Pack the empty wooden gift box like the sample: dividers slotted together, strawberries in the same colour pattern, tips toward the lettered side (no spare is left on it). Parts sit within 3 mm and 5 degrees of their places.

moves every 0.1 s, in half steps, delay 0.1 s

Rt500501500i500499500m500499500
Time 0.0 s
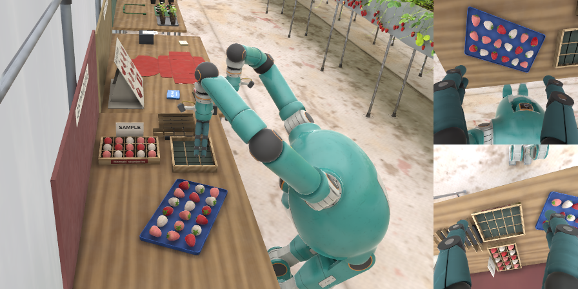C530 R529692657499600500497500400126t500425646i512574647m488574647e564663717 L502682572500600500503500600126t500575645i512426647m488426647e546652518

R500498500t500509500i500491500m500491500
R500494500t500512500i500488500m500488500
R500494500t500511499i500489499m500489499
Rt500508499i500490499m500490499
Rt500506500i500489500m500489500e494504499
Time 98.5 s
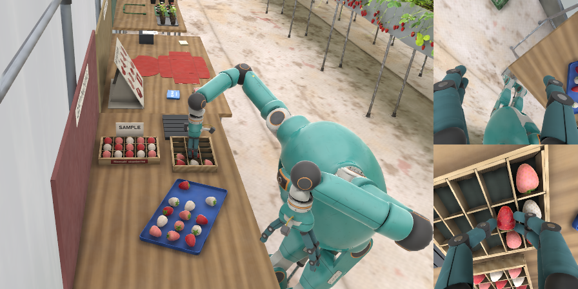C530 R495744656500600500492500400028t500476646i512521647m488521647e542676714 L563701469500600500418500557126t500575645i512426647m488426647e632671459

Rt500499500m500501500
Rt500499500i500501500
Rt500499500
Rm500501500
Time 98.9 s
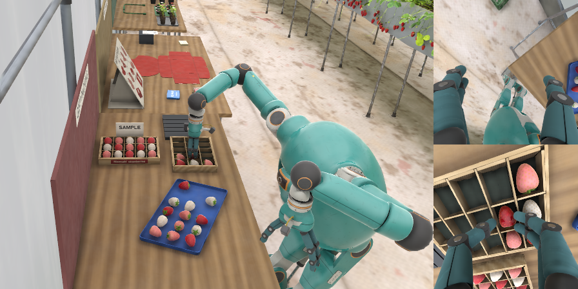C530 R495744656500600500492500400030t500475646i512521647m488522647e542676714 L563701469500600500418500557126t500575645i512426647m488426647e632671459

hold
Ri500501500
Rm500501500
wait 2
R500482497t500493500i500508500m500507500
R502464489500502500500
R511468456500510500500
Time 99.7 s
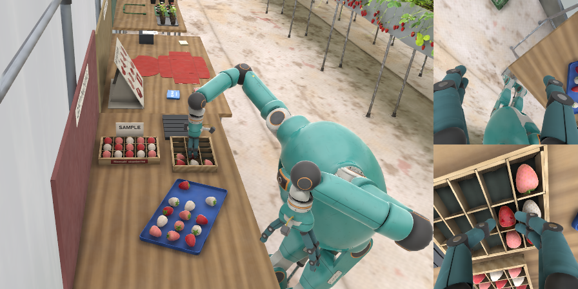C530 R495743656500600500492500400035t500473646i512524647m488525647e542675714 L563701469500600500418500557126t500575645i512426647m488426647e632671459

R521484422500520500500
R528494400500524500500e425550462
R531500391500526500500e415550445
R531502388500528500500e412548430
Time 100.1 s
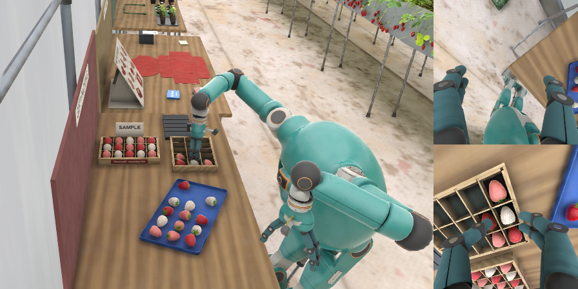C530 R499738641500600500480500402046t500468646i512531647m488530647e532682709 L563701469500600500418500557126t500575645i512426647m488426647e632671459

R533502387500530500500e412546413
R531500388500530500500e420538403
R531502388499528498500e429530396
R531500388499528498500
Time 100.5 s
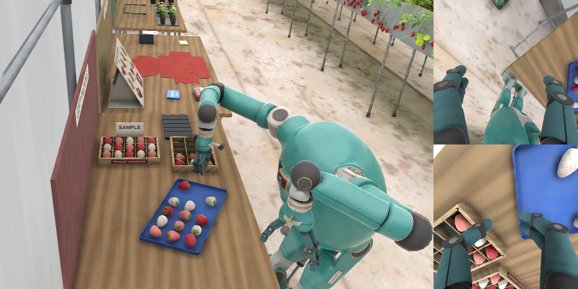C530 R507739617500600501459500409046t500468646i512531647m488531647e513692690 L563701469500600500418500557126t500575645i512426647m488426647e632671459

R532502389500528500500
R531502395498528501500
R528504404498524501500
R519512436500516500500
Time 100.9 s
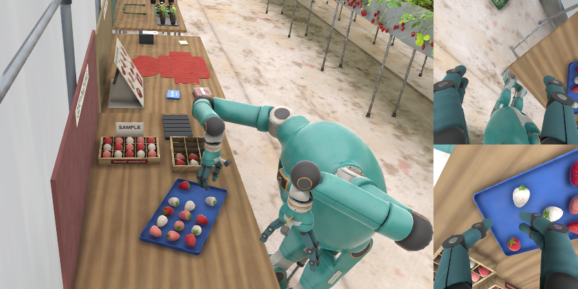C530 R514739593500600500441500419046t500468646i512531647m488531647e502696665 L563701469500600500418500557126t500575645i512426647m488426647e632671459

R508520470500508500500
R501514492
R500506500
hold
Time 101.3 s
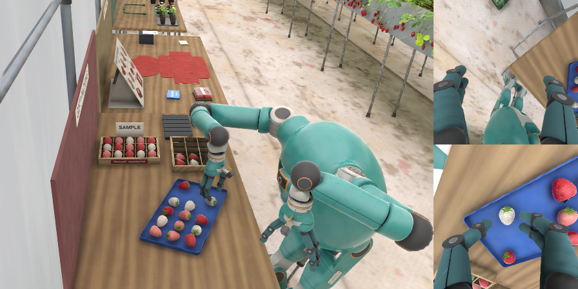C530 R516742583500600501435501424046t500468646i512531647m488531647e500698655 L563701469500600500418500557126t500575645i512426647m488426647e632671459

R500500500
R500502500t500505500i500495500m500495500
R500518500i500494500m500494500
R501534502499502498500t500505500i500494500m500494500
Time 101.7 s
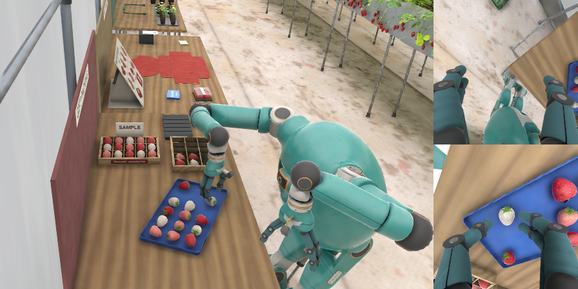C530 R516742583500600500435500424041t500470646i512528647m488528647e500698655 L563701469500600500418500557126t500575645i512426647m488426647e632671459

R501534502t500505500i500494500m500494500
R498528501t500505500i500494500m500494500
R500516500t500505500i500494500m500494500
Rt500505500i500494500m500494500
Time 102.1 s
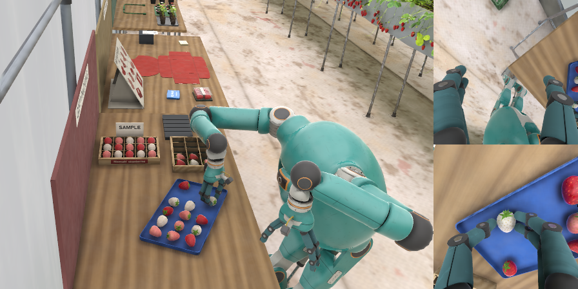C530 R516749584501600500434500424028t500476646i512521647m488521647e500702656 L563701469500600500418500557126t500575645i512426647m488426647e632671459

Rt500502499i500498499m500497499
Rt500502499
hold
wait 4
R500498500
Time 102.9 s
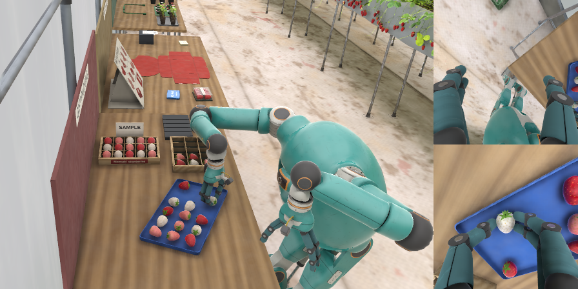C530 R516749584501600500435500424027t500477646i512520647m488520647e500703656 L563701469500600500418500557126t500575645i512426647m488426647e632671459

R500480500
R498462501498502501500
R496452512498510501500
R494450526500522500500
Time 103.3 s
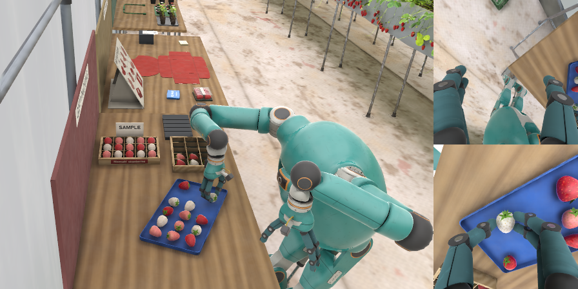C530 R516744584500600499433500425027t500477646i512520647m488520647e500700656 L563701469500600500418500557126t500575645i512426647m488426647e632671459

R488466552502544499500
R481484574502562499500e519476579
R478496587500572500500e529478594
R477498589501574502500e537478598
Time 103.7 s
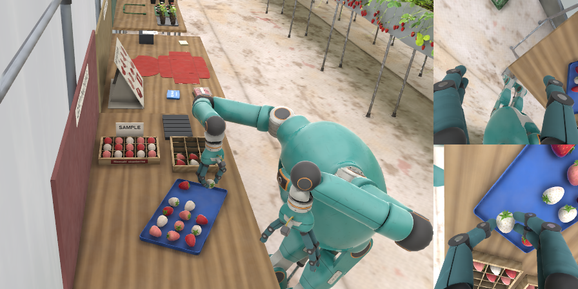C530 R513738597500600499411500455027t500477646i512520647m488520647e502695667 L563701469500600500418500557126t500575645i512426647m488426647e632671459

R478498591502574499500
R477498589502574499500
R477498589503574500500
R480498590501574502500
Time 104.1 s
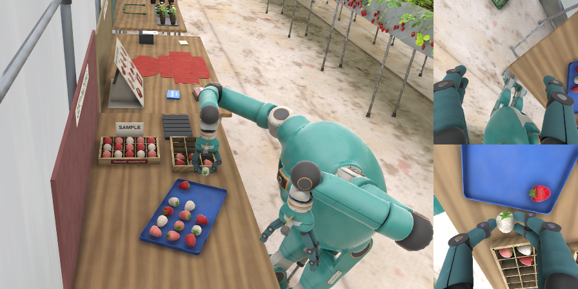C530 R508737617500600500400500510027t500477646i512520647m488520647e512690689 L563701469500600500418499557126t500575645i512426647m488426647e632671459

R481498589500574500500
R487498590500574500500
R498498592503574500500
R511498592503574500500
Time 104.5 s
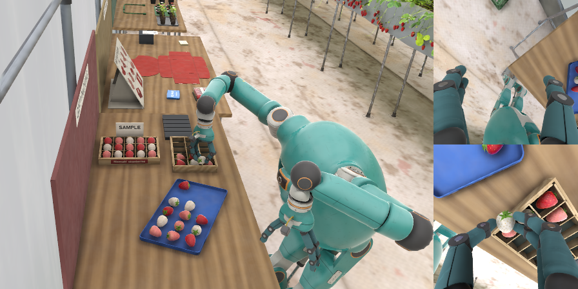C530 R504737637500600500422500562027t500477646i512520647m488520647e528682705 L563701469500600500418499557126t500575645i512426647m488426647e632671459

R521498586501568502500
R526498575500558500500
R519506552500540500500
R511512529500522500500
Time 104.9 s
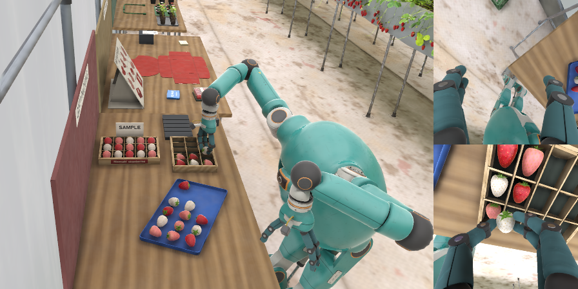C530 R509737654500600500460500591027t500477646i512520647m488520647e548670715 L563701469500600500418499557126t500575645i512426647m488426647e632671459

R504510512502510499500
hold
R500500500500500500500
R500500500
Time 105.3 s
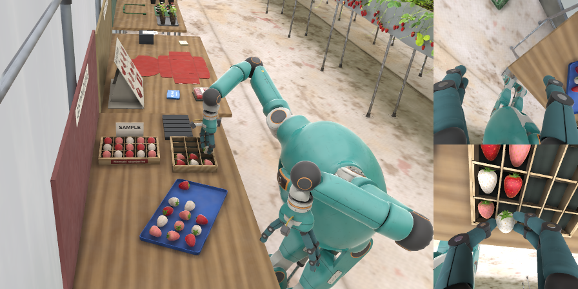C530 R509739657500600500466500594027t500477646i512520647m488520647e553668716 L563701469500600500418500557126t500575645i512426647m488426647e632671459

hold
R500502500
R497514502i500499500m500499499
R495526503
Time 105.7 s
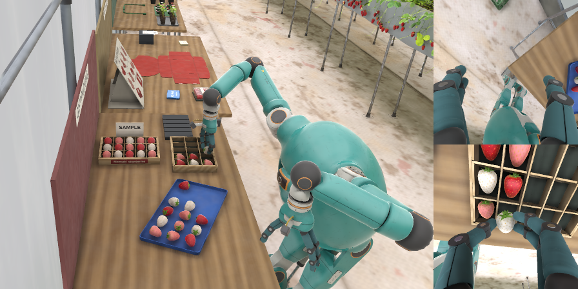C530 R509739657500600500466500594027t500477646i512520647m488520647e553668716 L563701469500600500418500557126t500575645i512426647m488426647e632671459

R497528502
R500522500
R500512500
hold
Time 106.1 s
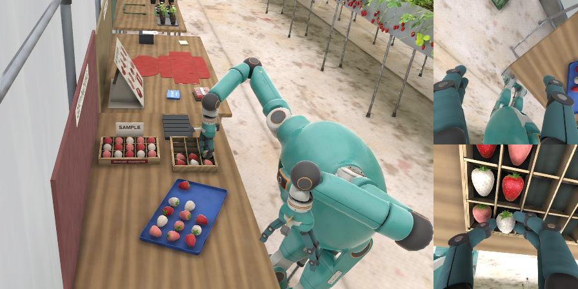C530 R509745657500600500466500594027t500477646i512520647m488521646e552668716 L563701469500600500418500557126t500575645i512426647m488426647e632671459

R500500500
hold
Rt500499500i500501500m500501500
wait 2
Rt500499500i500501500m500501500
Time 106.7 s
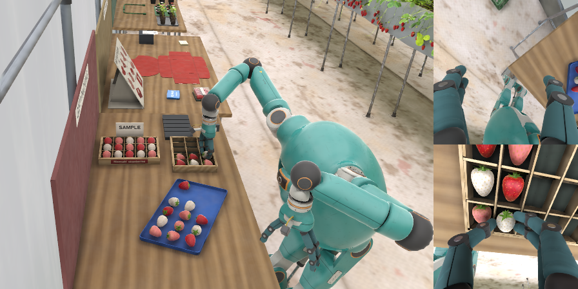C530 R509745657500600500466500594028t500476646i512521647m488521646e552669716 L563701469500600500418500557126t500575645i512426647m488426647e632671459

hold
Rt500499500m500501500
Rt500499500i500501500m500501500
Rm500501500
Rm500501500
Ri500501500m500501500
Rm500501500
Rm500501500
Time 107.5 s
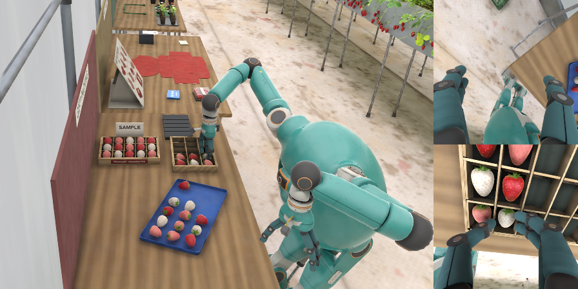C530 R509745657500600500466500594032t500474646i512523647m488524647e552669716 L563701469500600500418500557126t500575645i512426647m488426647e632671459

Ri500501500m500501500
R500496500t500497500i500504500m500504500
R499480496t500493500i500508500m500507500
R494464485500498500500t500494500
R482470449500488500500
R471486413500480500500
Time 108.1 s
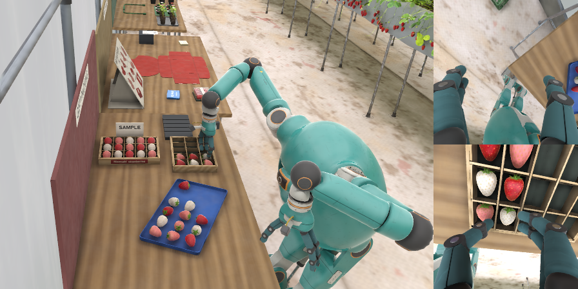C530 R508740656500600500465500594044t500469646i512530647m488529647e551669716 L563701469500600500418500557126t500575645i512426647m488426647e632671459

R460496391500476500500e373574445
R459500382500476500500
R460500379500474500500
R461502381498474501500
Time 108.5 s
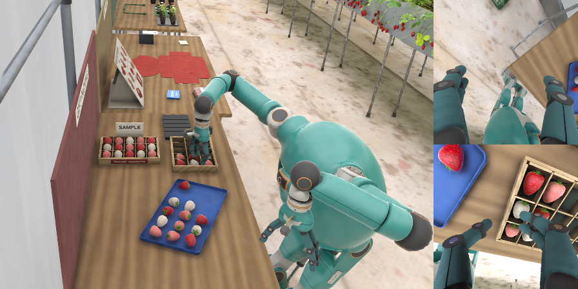C530 R501738634500600500450500587046t500468646i512531647m488531647e526683704 L563701469500600500418500557126t500575645i512426647m488426647e632671459

R461504381498474501500
R461502381500474500500
R461502381500474500500
R461502381498474501500
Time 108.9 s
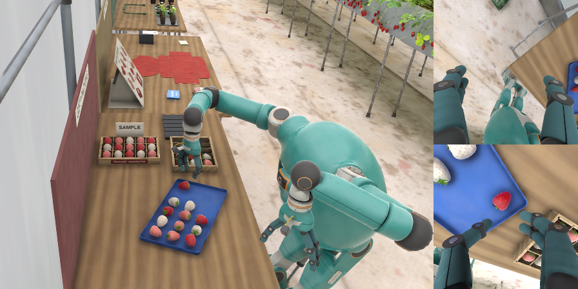C530 R492739608500600501434500575046t500468646i512531647m488531647e507693680 L563701469500600500418500557126t500575645i512426647m488426647e632671459

R461502381498476501500e469504383
R460500379498474501500e480496380
R459500382498474501500
R459502382498474501500
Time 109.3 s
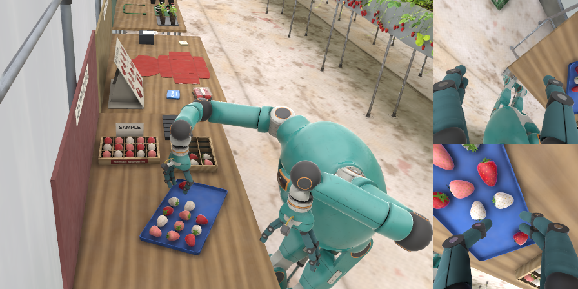C530 R483739581500600501421500561046t500468646i512531647m488531647e500695653 L563701469500600500418500557126t500575645i512426647m488426647e632671459

R461504385498476501500
R464504396498478501500
R475512430497484502500
R486520463497492502500
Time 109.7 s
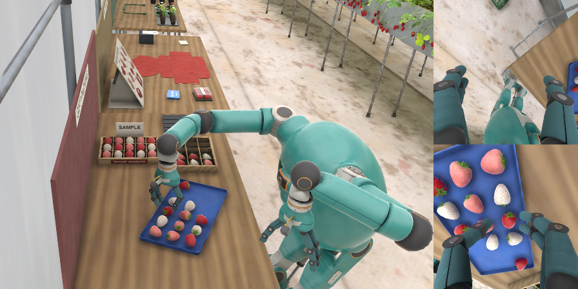C530 R475739557501600501411501545046t500468646i512531647m488531647e502694625 L563701469500600500418500557126t500575645i512426647m488426647e632671459

R494516487
hold
hold
hold
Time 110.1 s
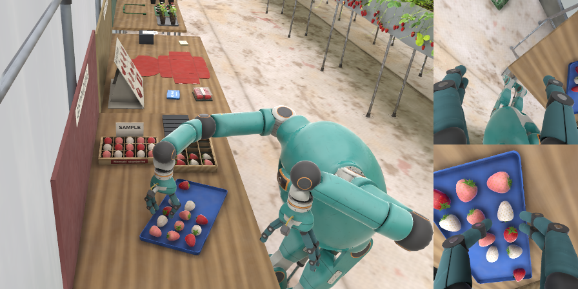C530 R474742552500600500409500542046t500468646i512531647m488531647e503695620 L563701469500600500418500557126t500575645i512426647m488426647e632671459

R500516497500498500500t500505500i500494500m500495500
R503532493
R503536493t500506500i500494500m500495500
R500528497t500506500i500494500m500495500
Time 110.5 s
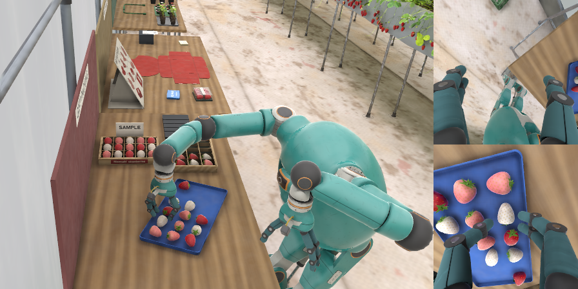C530 R474745551500600500409500541040t500471646i512527647m488528647e503697619 L563701469500600500418500557126t500575645i512426647m488426647e632671459

R500516500t500506500i500494500m500495500
Rt500506500i500494500m500495500
Rt500506500i500494500m500495500
Rt500503499i500497499m500498499
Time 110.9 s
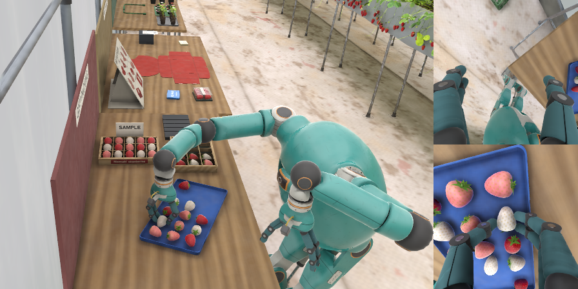C530 R474749551500600500409500541027t500478646i512521648m488522647e503699619 L563701469500600500418500557126t500575645i512426647m488426647e632671459

hold
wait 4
R500496500
R500478500
R500460503500498500500
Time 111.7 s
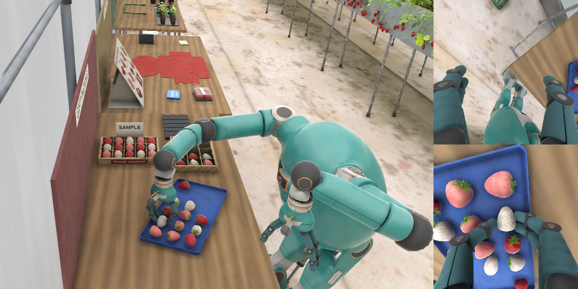C530 R474749551500600500409500541027t500478646i512521647m488522646e503699619 L563701469500600500418500557126t500575645i512426647m488426647e632671459

R500450517500492500500e495468518
R503450539500482500500
R502466577500464500500
R504488607500448500500
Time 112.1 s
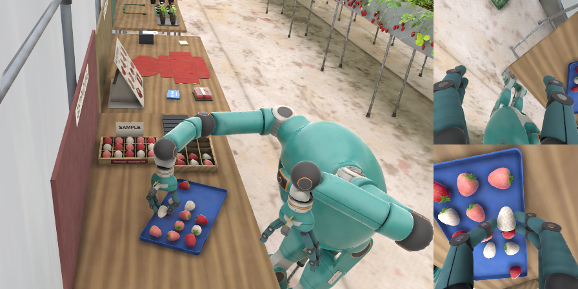C530 R474739555500600500406500535027t500478646i512521647m488522646e502693624 L563701469500600500418499557126t500575645i512426647m488426647e632671459

R506496623500442500500
R507498625502440499500
R507498625500440497500e508496619
R505500626500440497500e519492621
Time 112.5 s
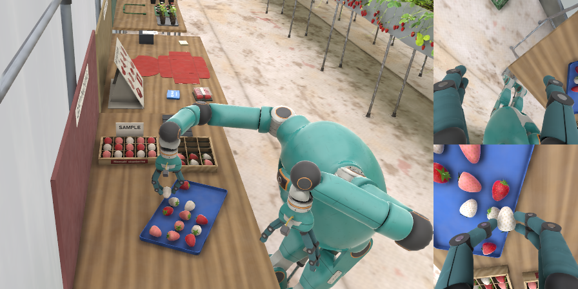C530 R475737580499600500400499494027t500478646i512521647m488522646e499694650 L563701469500600500418500557126t500575645i512426647m488426647e632671459

R506500627502440499500
R507498625502440499500
R507498625499440498500
R507498625499440498500
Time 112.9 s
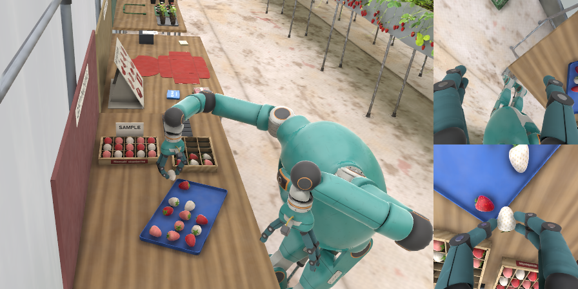C530 R476737608499600500413499450027t500478646i512521647m488522646e505693676 L563701469500600500418499557126t500575645i512426647m488426647e632671459

R505498626502440499500
R505498626502440499500
R506498623502440499500
R506498623500440500500
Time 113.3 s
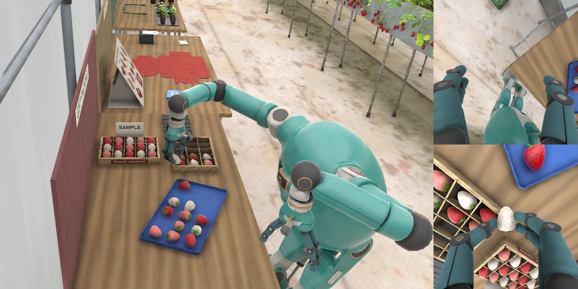C530 R478737636500600499444500417027t500478646i512521647m488522646e519689698 L563701469500600500418499557126t500575645i512426647m488426647e632671459

R505500616500442500500
R503500603502450499500
R503506571502466499500
R503512539500480500500
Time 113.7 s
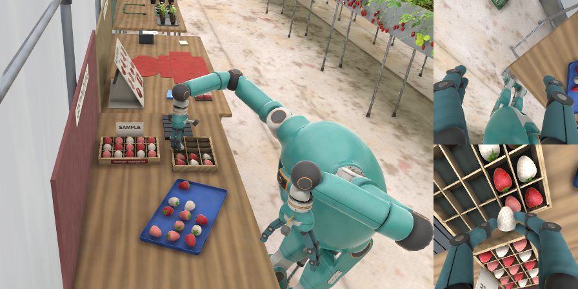C530 R479737661500600500482500402027t500478646i512521647m488522646e535681711 L563701469500600500418499557126t500575645i512426647m488426647e632671459

R500510517500490500500
hold
hold
hold
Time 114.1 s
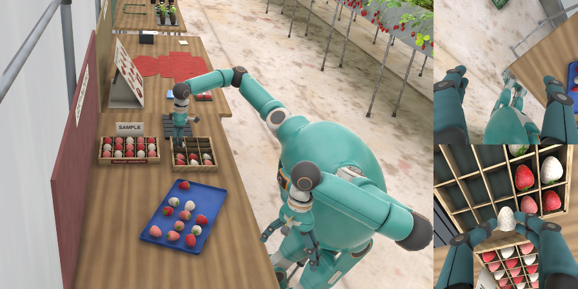C530 R479739666500600500491500400027t500478646i512521647m488522646e538678712 L563701469500600500418500557126t500575645i512426647m488426647e632671459

R503512498
R503524498t500502499m500499500
R502526499i500498499
R502522499
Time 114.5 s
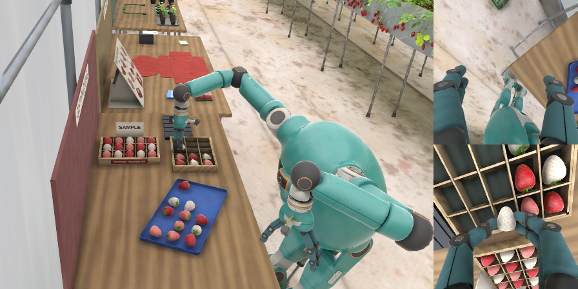C530 R479742666500600500491500400027t500478646i512521647m488522646e538679712 L563701469500600500418500557126t500575645i512426647m488426647e632671459

R500514500m500499500
hold
R500500500t500501500
hold
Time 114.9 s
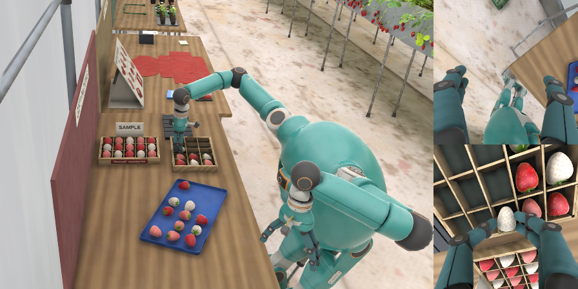C530 R479744666500600500491500400027t500478645i512521647m488523647e538680712 L563701469500600500418500557126t500575645i512426647m488426647e632671459

Rt500499500i500501500m500501500
hold
hold
Rt500499500i500501500m500501500
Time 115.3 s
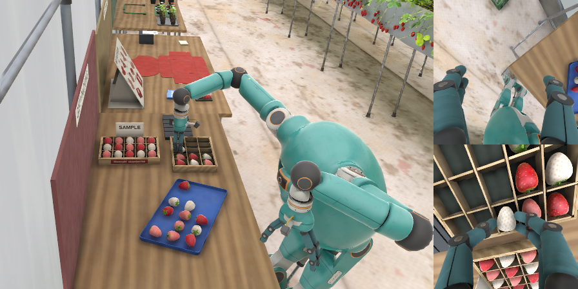C530 R479744666500600500491500400029t500477646i512522647m488523647e538680712 L563701469500600500418500557126t500575645i512426647m488426647e632671459

hold
hold
Rt500499500i500501500
Rt500499500
